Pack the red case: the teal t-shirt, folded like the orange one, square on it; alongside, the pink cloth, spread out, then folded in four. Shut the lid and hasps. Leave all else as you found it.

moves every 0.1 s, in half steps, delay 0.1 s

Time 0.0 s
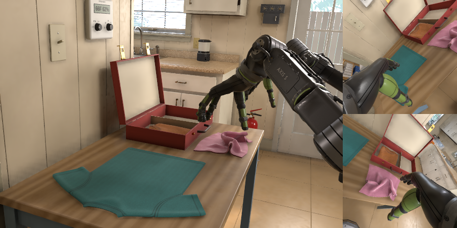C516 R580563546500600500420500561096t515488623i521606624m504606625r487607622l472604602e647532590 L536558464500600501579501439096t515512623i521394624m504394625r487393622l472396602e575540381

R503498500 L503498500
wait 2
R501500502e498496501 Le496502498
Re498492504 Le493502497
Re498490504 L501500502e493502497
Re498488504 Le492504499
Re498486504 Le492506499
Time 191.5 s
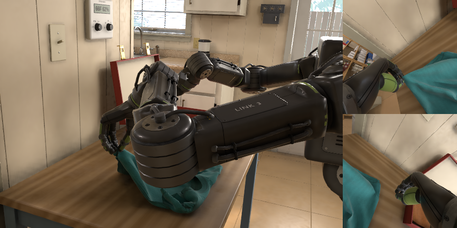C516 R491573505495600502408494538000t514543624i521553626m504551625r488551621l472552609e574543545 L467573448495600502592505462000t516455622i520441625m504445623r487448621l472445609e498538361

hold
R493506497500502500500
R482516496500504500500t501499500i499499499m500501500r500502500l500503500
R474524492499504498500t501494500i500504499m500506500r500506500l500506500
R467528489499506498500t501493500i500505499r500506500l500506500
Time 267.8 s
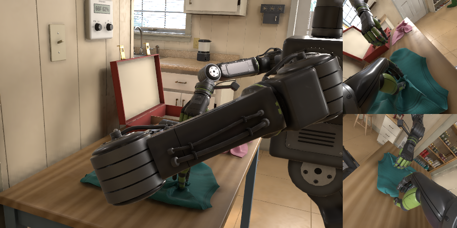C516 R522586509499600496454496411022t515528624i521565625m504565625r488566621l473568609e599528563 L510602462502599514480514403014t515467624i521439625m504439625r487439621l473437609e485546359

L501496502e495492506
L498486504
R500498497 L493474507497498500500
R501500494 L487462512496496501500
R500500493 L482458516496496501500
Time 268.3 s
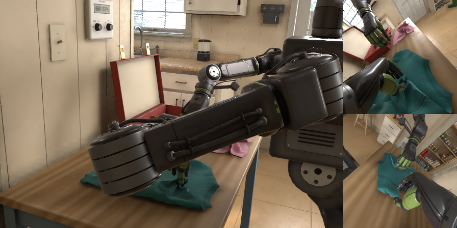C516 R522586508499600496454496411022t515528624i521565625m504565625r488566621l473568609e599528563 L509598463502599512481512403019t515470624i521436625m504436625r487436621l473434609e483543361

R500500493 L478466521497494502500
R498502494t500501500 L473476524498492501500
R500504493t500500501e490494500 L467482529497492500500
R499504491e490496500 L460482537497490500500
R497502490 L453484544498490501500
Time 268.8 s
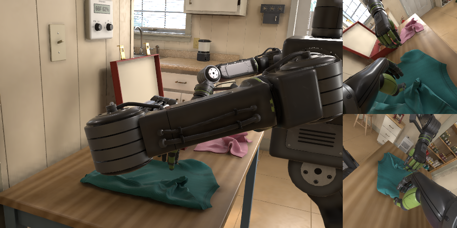C516 R521587507499600496454496411022t515529625i521565625m504565625r488566621l473568609e598528563 L501591471502600509487509401019t515470624i521436625m504436625r487436621l473434609e480539367

R497504490i500499500m500499500r500499500l500499500 L448488548497490502500
R497506490503500500500t500501499 L446490549497490502500
R497506490 L446488549498492501500
R497506490 L447490546498492501500
R497506490t500501500 L450494544498490501500
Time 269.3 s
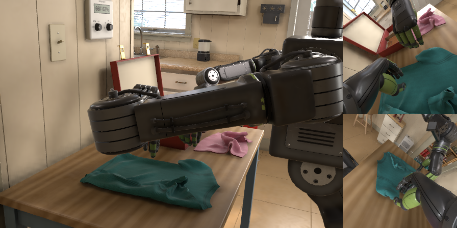C516 R520589505499600497454497411020t515529624i521564625m504564625r488565621l472567609e595529563 L487588485500600506496506400019t515470624i521436625m504436625r487436621l473434609e478536380

R499506491t500500501 L455498540498492501500e500492544
R499506491 L458500538500494500500
R499508491 L460504534501494502500
R499508491t500500499 L463508531
R499506491 L465510530498496501500
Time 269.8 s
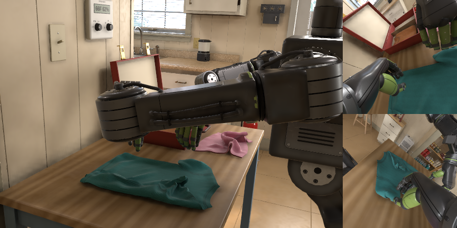C516 R519592503499600497454497411020t515529625i521564625m504564625r488565621l472567609e593530563 L474589496500600505502505400019t515470624i521436625m504436625r487436621l473434609e479535392

R499506491 L464514529498496501500
R498508494 L466516527501496502500
R498508494 L467518526501496502500
R499506491 L469518525500496500500
R500506493 L475516523500496500500
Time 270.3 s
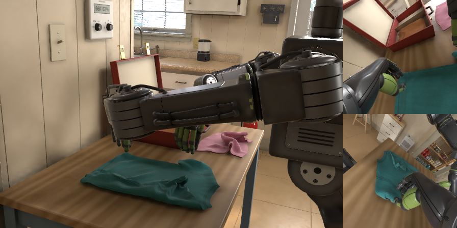C516 R518594502499600497454497411020t515529624i521564625m504564625r488565621l472567609e592531563 L465594504500600504506504400019t515470624i521436625m504436625r487436621l473434609e482538404

R501504494 L487510512
L497502502
hold
hold
R505504494 L502504499
R512510489t500499500i500501500m500501500r500501500l500501500 L500512500
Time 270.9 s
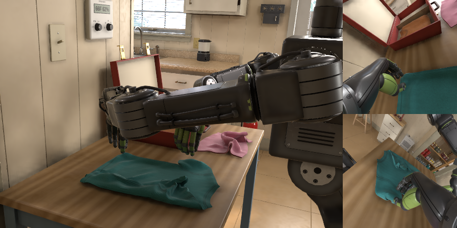C516 R518595501499600497454497411020t515529624i521564625m504564625r488565621l472567609e591532563 L462596507500600504507504400019t515470624i521436625m504436625r487436621l473434609e484540409

R517516483 L501516502
R520518480 L500516503
R519516482 L500516503
R514512485498500501500 L501512502
R509506491 L503506500
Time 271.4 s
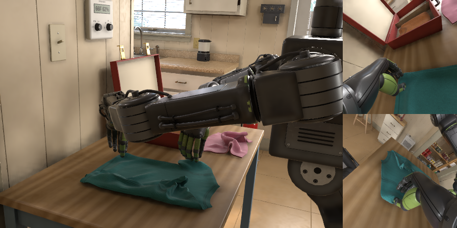C516 R522600497499600497454497411022t515528624i521565625m504565625r488566621l472568609e592533562 L461601508500600504507504400019t515470624i521436625m504436625r487436621l473434609e485542411

R504500495
hold
hold
hold
R502502499 L500500497
R502506499 L500504497498502501500
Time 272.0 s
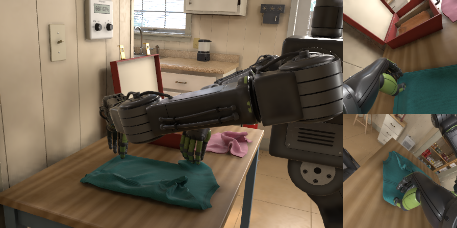C516 R523601496498600497454496411022t515528624i521565625m504565625r488566621l472568609e593534562 L462602509500600504507504400019t515470624i521436625m504436625r487436621l473434609e486543412

R502508499502500499500 L500508497
R500508497 L500508497
R502508496 L500506497
R502508496 L502506496
R503508498 L503508498
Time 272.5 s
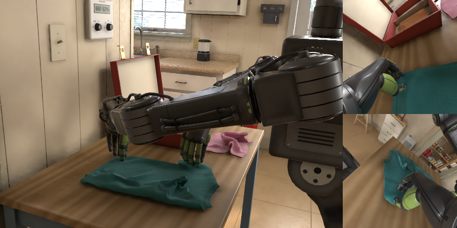C516 R523603496499600497454497411022t515528624i521565625m504565625r488566621l472568609e592535562 L461604509499600503506503400019t515470624i521436625m504436625r487436621l473434609e487544413

R502508499 L502508496
R500496497 L502498496
hold
Lm500500501
R502498499
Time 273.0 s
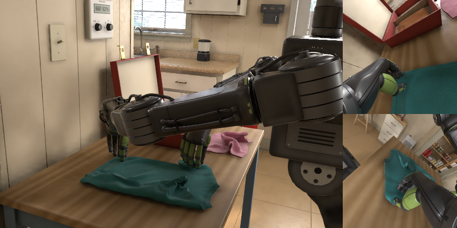C516 R524604496499600497454497411022t515528624i521565625m504565625r488566621l472568609e592535562 L461605509499600503506503400018t515470624i521437625m504436625r487436621l473434609e487545413

hold
R500498497
Li501499501
R500500497 Lm500499500
R502502499 L503502498
R502504499 Lm499499500
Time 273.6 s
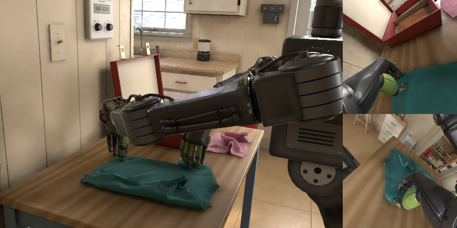C516 R523605496499600497454497411022t515528624i521565625m504565625r488566621l472568609e592535562 L461605509499600503506503400019t515470624i522436626m504436625r487436621l473434609e487545413

R500504497 L503502498i500499500
R500502497
R500502497 L500504497
R500504497 Lm500499501
R500504497t500499500i500501500r500498500l500498500 L502504496i499500500r500502500l500503500
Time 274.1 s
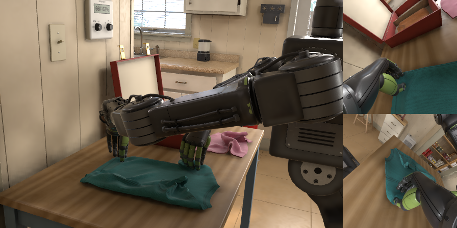C516 R523606496498600497454497411022t515528624i521565625m504565625r488566621l472568609e592536562 L461605509499600503506503400018t515470624i521437625m503437625r487436621l473434609e487545413

R500504497t500505499i500498499m500499499r500494500l500495500 Lt500495499i499503499m501501500r500506500l500506500
R499504496t501512497i499494499m500497499 L503504493t501489497i500506498m501502499
R500502493t501516496i499492498m500496499 Lt501484495i500508497m501504498
R500502493r500499500 L503504493t501487496i500507498
R500500493t501507498i500496499m500497500r500499500l500498500 L501502492m500502500l500501500
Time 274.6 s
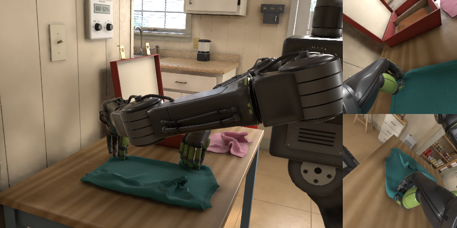C516 R523606496499600497454497411005t516541621i520559624m504562624r488560621l472563609e591536562 L461606508499600503506503400002t516458621i521443623m505440623r487442621l473440609e487545413

R500500493t501504499i500497500m500497500r500498500 L501502492r500501500
R500502493i500497500l500497500 L501504492t501494498i500504499m500502500l500502500
R500502493t500505499i500496499m500498500r500498500 L501504492i500505499r500502500
R498502494i500496499m500498500r500498500l500498500 L501504492m500502500
R498502494t500506498r500498500l500498500 L501504492t501493498m500502500l500501500
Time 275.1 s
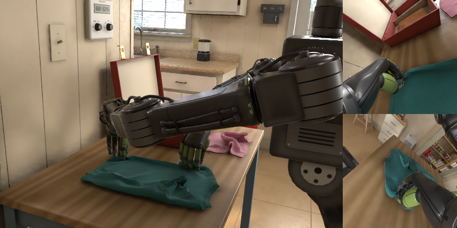C516 R523607495498600497454497411000t516543621i521557624m504558624r488558621l472560609e590537562 L461605508499600504506504400001t516458621i521443624m505441623r487443621l473442609e487545411

Rt501507498i500495499m500498500r500498500l500498500 L501506492m500502500r500501500
Lt501492497i499506498m500502500r500501500l500501500
Rr500499500l500499500 Lm500503500l500501500
Rt500508497i500494498m500498499r500498500l500498500 Lr500501500
Lt501492497l500501500
R500502497 Li500507498r500501500
hold
Lt501491497
Lm500503500l500501500
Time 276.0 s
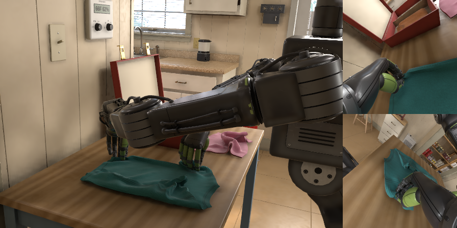C516 R522607494498600497454497411000t516543621i521556624m504556624r488554621l472556609e589537561 L462605507499600504506504400000t516458622i521443624m504443624r487446621l473444609e486545411

L501506494
L501504494i499507498r500501500
R502496496 L501502494i499508498m500503499
R501488494500500500500 L501500494t501490496l500501500
R500480493498500501500m500498500 L500494493497500500500m500503499r500501500
R499474491 L498490494497502500500t501489496i500508497
R497472490498500501500t501508497 L499486496497502500500m500503499
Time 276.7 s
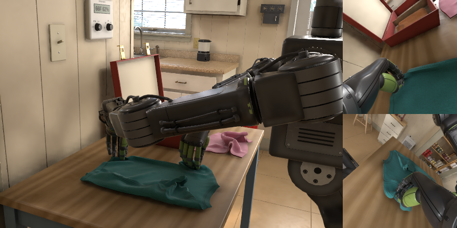C516 R522604494498600496454496411000t516543621i521556624m504556624r488554621l472556609e590537562 L461605506500600502506502400000t516458622i521444625m504444624r487447621l473445609e486545411

R498472487m501498499r500499500 L501482494497502500500r500501500l500501500
R497472485498500501500 L500480493497502500500
R494472482497500502500i499493498 L497480492497502500500
R495472479497500502500m500498499 L497480490497504500500
R492474476497500502500 L498480487494504499500
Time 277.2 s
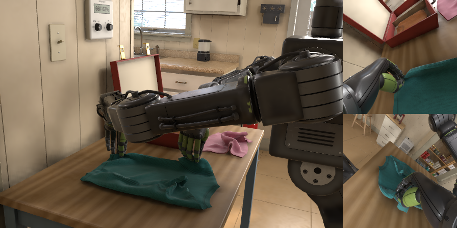C516 R521597490497600494455493411000t516543622i521556624m505556624r488553621l472556609e589535562 L461601505500600499503499400000t516458623i521444625m504444624r487448621l473446609e485542411

R491474470494500502500t501509497l500499500 L494476482493506500500
R490472465494500502500 L490474480493506500500
R489476464495500504500m500497500 L491478477493506500500
R487482462495500504500r500499500 L491484474493506500500
R489490464495500504500t501509496i500492497m500497499 L490488473492506499500
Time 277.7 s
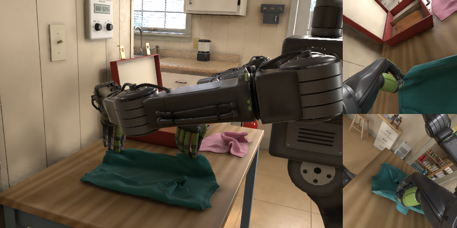C516 R518590482495599489455488412000t516543622i521556625m504555624r488553621l472555609e584536561 L458596500500600493498493400000t516458623i521444625m504444624r487448621l473446609e484539410

R489498464495500504500t501510496l500499500 L489494471490508500500
R490504465494500502500 L491500470491508501500
R491508467494500502500m500497499e473508490 L489502468491508501500
R491510470497500502500e476510490 L489502468490508500500
R491510470497502502500e477516489 L489502468490508500500
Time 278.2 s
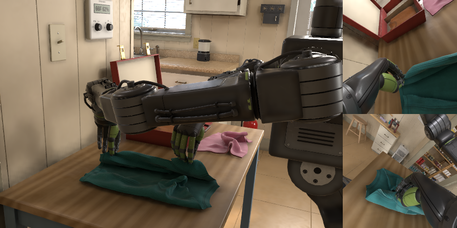C516 R514591473493599484455483412000t516544622i522556625m504555625r488552621l472554609e577538559 L455595493498599484491484402000t516458623i521444625m504444624r487448621l473446609e483537409

R492512471497500502500 L491504470491506501500
R494512475497500502500 L490506473491504501500
R494512477497500502500 L492508476491504501500
R495514479 L494510477491504501500
R494516482500500503500 L493510480493504500500
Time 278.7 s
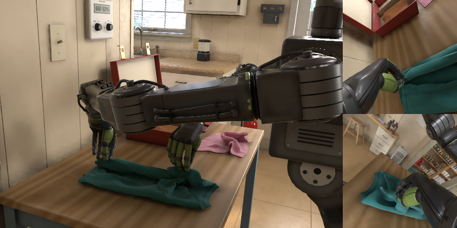C516 R512595466491598481455479413000t516544622i522556625m504555625r488552621l472554609e572543556 L452598485497597476486476404000t516458623i521444625m504444624r487448621l473446609e482536408

R495516484497500502500 L495510484494504502500
R498514487 L497510485494504502500
R499510488 L498510487
R500504493 L500504490497502500500
L501500494
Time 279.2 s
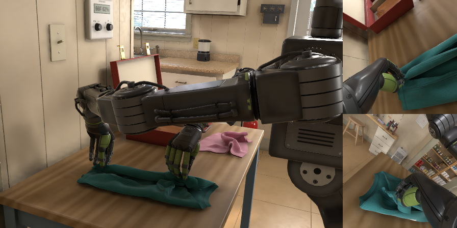C516 R510599463490597480456478413000t516544622i522556625m504555625r488552621l472554609e570546554 L450601482495596471483471406000t516458623i521444625m504444624r487448621l473446609e483537409

hold
R502498496
hold
hold
R503490500 L504488502503498500500
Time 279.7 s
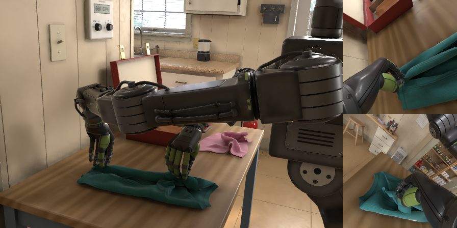C516 R510599463490597480456478413000t516544622i522556625m504555625r488552621l472554609e570547554 L450601482495595471483470406000t516458623i521444625m504444624r487448621l473446609e483537409

R505478506504500499500 L505478506506496501500e495486496
R505470511506500498500 L506472508507496500500
R507468513506500498500 L508470511509496499500
R508470514505500496500 L509472516510494497500
R507472517506500495500 L510472517512494499500
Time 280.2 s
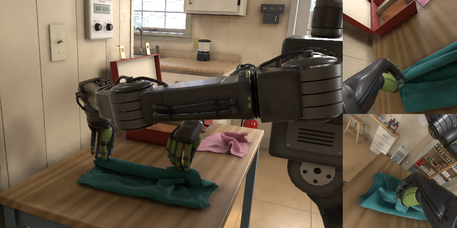C516 R512593466491598484455481413000t516544622i522556625m504555625r488552621l472554609e570543555 L452595485497597476486476404000t516458623i521444625m504444624r487448621l473446609e482535407

R510478520508500497500 L512480521512494499500
R512484523508500497500 L512490523513492498500
R514490529506500495500 L516498528514492499500
R513494535506500495500 L517504530514494499500
R517496537506500498500 L518508532514494499500
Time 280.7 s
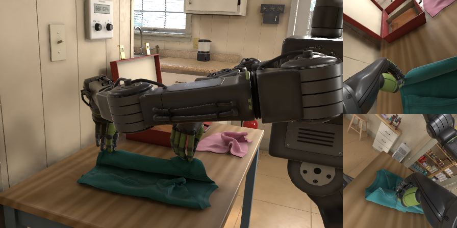C516 R514589473495599490455489412000t516544622i522556625m504555625r488552621l472554609e574538558 L455592492499599488492488401000t516458622i521444625m504444624r487448621l473446609e482536406

R517496537508500497500 L518510532514492499500
R517504537508500497500 L517514530514492499500
R516512535505500496500 L514518527513494501500
R513514525503500498500 L511516519510496500500
R507510510 L506510508508498501500
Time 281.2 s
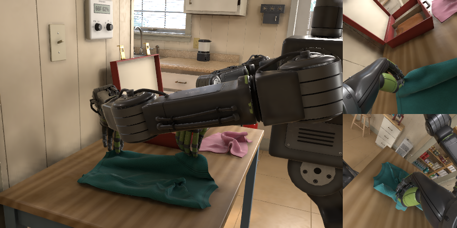C516 R519590484497600495454494411000t516544622i522556625m504555625r488552621l472554609e582535561 L459597502500600500498500400000t516458622i521444625m504444624r487448621l473446609e483541407

R499504488498500501500 L499502496504502499500
R491498470492500503500 L495496484500506500500
R485494459491500504500e474504494 L493494480497508500500
R486494456492500506500e473508493 L492494479497508500500
R487498462492500506500e480514492 L493496480498506501500
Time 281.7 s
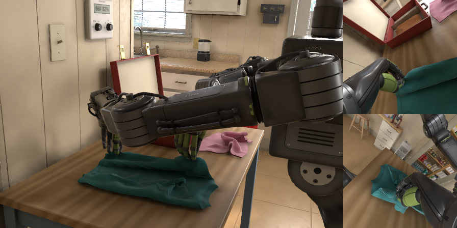C516 R517591479495599490455489412000t516544622i522556625m504555625r488552621l472554609e580536560 L458597500500600501494501400000t516458622i521444625m504444624r487448621l473446609e484542406

R491504467491500504500 L494498482498506501500
R492510471491500504500 L495502484500506500500
R492518476492500506500 L495506484500506500500
R495522479494500505500 L497506485
R496522481495500504500 L498504487500504500500
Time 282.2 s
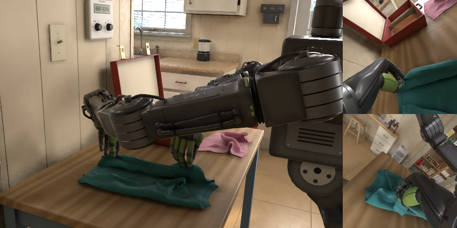C516 R514594471491598482455480413000t516544622i522556625m504555625r488552621l472554609e576540558 L456598496500600500489500401000t516458622i521444625m504444624r487448621l473446609e483543404

R495520484495500504500 L499506488500504500500
R498516487495500504500 L499506491500504500500
R499508491 L500502493
R501502494
hold
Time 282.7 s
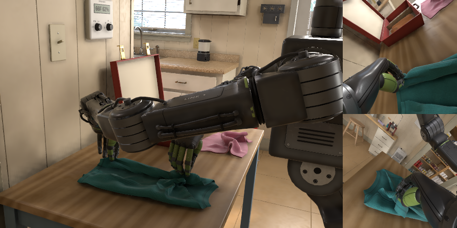C516 R512599468489597479456476414000t516544622i522556625m504555625r488552621l472554609e575545556 L455600494500600500486500401000t516458622i521444625m504444624r487448621l473446609e483544403

hold
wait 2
R500502497 L499502496
R499506496 L499504491
R499506496499500498500 L499504491500502500500
R499502496 L499500491m500503499
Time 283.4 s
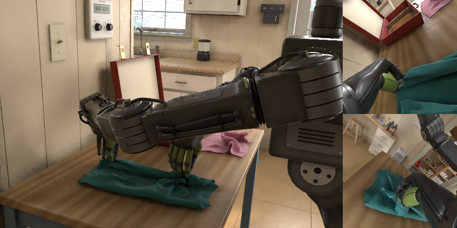C516 R512600467489597479456476414000t516544622i522556625m504555625r488552621l472554609e575545556 L455601493500600500486500401000t516458622i521444625m504444624r487448621l473446609e483544403

R500500497502502499500t500506498i499494498m500499499r500501500l500501500 Lt500493498i499506498m500502500r500499500l500498500
Rt500496501i499500500m500503500r500506500l500506500 L501498494t500502500i500500499m500498500r500494500l500494500e497492500
R503498498502500499500t499490503i499504501m500506501r500509500l501507500 L501498494t499508502i500496501m500496501r500491500e497494502
Rt499487503i500507501m500508501r500509500l500508500 Lt499512502i500493501m500493501r500491500l501494500
R502496499503500500500t500489502r500507500l500507500 L502498496i500494501r500494500l500493500
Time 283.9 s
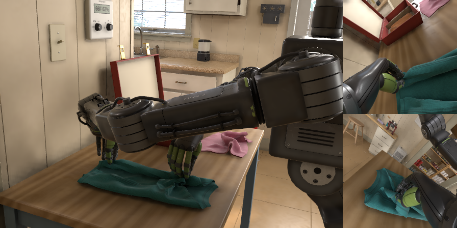C516 R512600467490597479455477414006t515537624i521558625m504559625r488559621l472560609e575546556 L454601492500600500485500401006t515462624i521442625m504442625r487441621l473441609e483544402

Rt500494500i500505500m500504500r500505500l500506500 L501498494t500507500i500495500m500495500r500495500l500493500
R502496499502500499500t500496500i500504500m500504500r500504500l500506500 Li500497500m500497500r500496500l499494500
Rt500497500r500504500 Lt500504500i500496500m500496500r500496500l499495500
R502498499502500499500t500496500i500504500m500504500r500504500l500504500 L501498494m500497500r500497500
R500498497503500498500 L500498493i500498500r500497500l500498500
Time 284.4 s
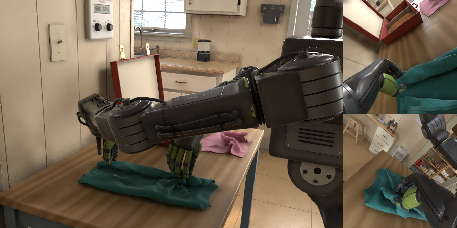C516 R512600468490598481455478414023t515528625i521566626m504566625r488567621l472569609e574545556 L454601492500600500485500401023t515472624i521434626m504434626r487434621l472431609e483544402

R497496490504500499500 L498496487
R494496482504500499500t500499500m500501500l500501500 L496496481i500499500m500499500l500499500
R492494476504500499500 L492496476
R489494471503500498500 L492496471t501501500
R490492473505500496500 L489494468
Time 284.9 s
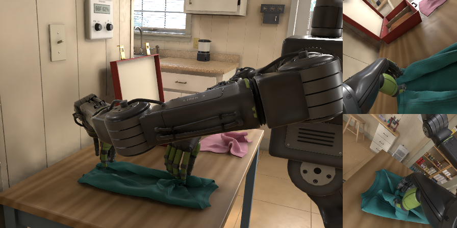C516 R511599464492598484454482413028t515525625i521569626m504569625r488569621l472571609e570546554 L452601487500600500485500401027t514474625i521432626m504432626r487431621l472430609e482544399

R490490475506500498500t500499500i500501500r500501500l500501500 L488494467
R493490483504500499500 L491492470
R496488491504500499500 L492490469500498500500
R499484496503500498500 L495486469502496499500
R502478499503500498500 L495482469502496499500
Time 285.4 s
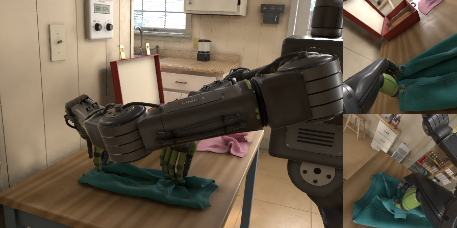C516 R508597460494599488454487412030t515525625i521569626m504569625r488570621l472572609e563547551 L449599479500600501486500401027t515474625i521432626m504432626r487431621l472430609e481544391

R501472502503500498500 L499474468502496499500
R500466503504500499500t500501500i500499500r500499500l500499500 L501468467502496499500
R501462504504500499500e489470505 L503464466503496500500e495480462
R503460508503500498500 L503462466503496500500
R505458511503500498500 L504460465502496499500
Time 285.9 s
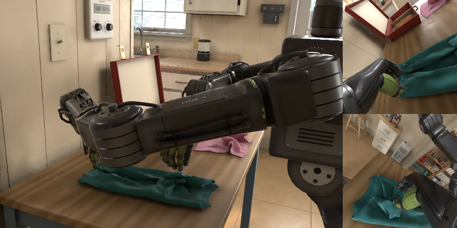C516 R508588461496600492454491412029t515525625i521569626m504569625r488569621l472571609e561541551 L449592470500600503490503401027t515474625i521432626m504432626r487431621l472430609e480541380

R507460513503500498500 L507462468502496499500
R504474509 L505474479
hold
hold
hold
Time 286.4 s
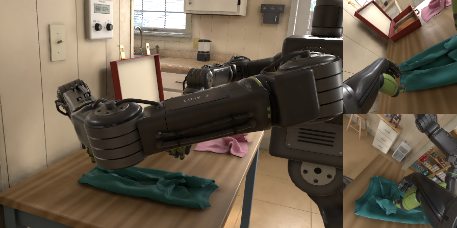C516 R509582464497600493454493412028t515525625i521569626m504569625r488569621l472571609e561536553 L449586465500600504493504400027t515474625i521432626m504432626r487431621l472430609e479538372

hold
hold
L503496500
hold
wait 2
R501500509498500501500t500499500i500501500m500501500r500501500l500501500 L503496488500494500500
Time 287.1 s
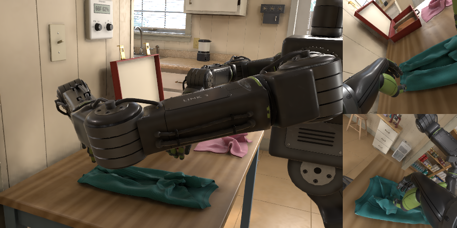C516 R509582464497600493454493412028t515525625i521569626m504569625r488569621l472571609e561536553 L449586465500600504492504400027t515474625i521432626m504432626r487431621l472430609e479538373

R501504519497498502500t500496500i500503500m500503500r500503500l500504500 L503492473500488500500
R500508524495498504500 L505490462500484500500
R500512527494500505500t500495500i500505500m500504500r500505500l501505500 L507488455500482500500
R500514527492500506500m500503500 L509488451500478500500
R500516527491500504500t500496500i500504500m500504500r500505500l500504500 L508490450500476500500
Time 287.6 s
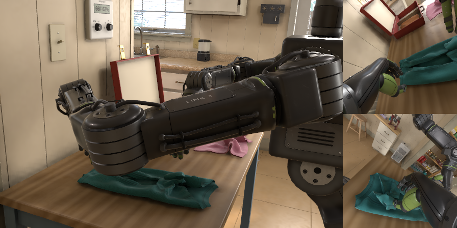C516 R509584469495599489455488412036t515521625i521572626m504572625r488572621l472575609e567537556 L449584458500600504504504400027t515474625i521432626m504432626r487431621l472430609e481537364

R499518526491500504500t500496500i500504500m500504500r500504500l500503500 L510490449500474500500
R498520521490500507500t500496500i500504500m500504500r500504500l500504500 L512492449500474500500
R499522513492500506500t500496500i500504500m500504500r500503500l500504500 L514492451500474500500e518484453
R500526507494500505500t500496500i500503500m500504500r500503500l500504500 L515494452499474498500
R500526503 L516494457499474498500
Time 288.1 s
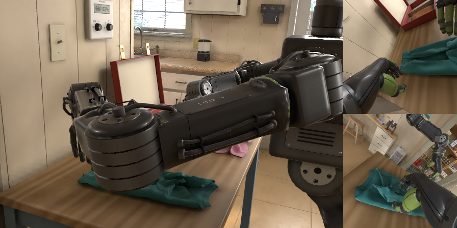C516 R508590474490598481456478413048t515516625i521578626m504578625r488579621l473581609e576540558 L452582444499600504528504404027t515474625i521432626m504432626r487431621l472430609e486534348

R499524498t501497500i500502500m500502500r500503500l500502500 L516494461500474500500
R498524494 L515494467500478500500
R498524494500498500500i500502500m500501500l500501500 L515496469500480500500
R498522494t500499500 L514498475500484500500
R498516494 L512498482500488500500
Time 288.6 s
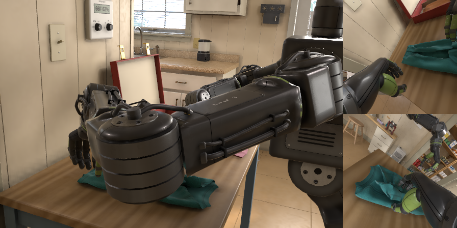C516 R507597474489597479456476413055t515512625i521581626m504582625r487582621l472585609e576544557 L455581434498600504549504413027t515474625i521432626m504432626r487431621l472430609e492532338

L506498491498492501500
R502502499
hold
L503496500
hold
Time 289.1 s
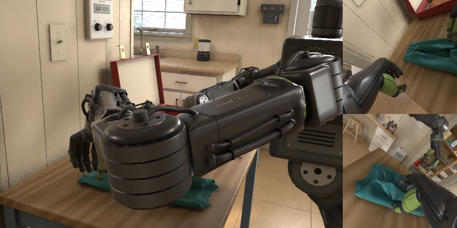C516 R506600473489597479457476413056t515511625i521582626m504582625r487582621l472585609e575546556 L456581431498600503555504416027t515474625i521432626m504432626r487431621l472430609e493531336

L503498500
L503498500
R503498500
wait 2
R502500496
R501502492500502500500
R499504488
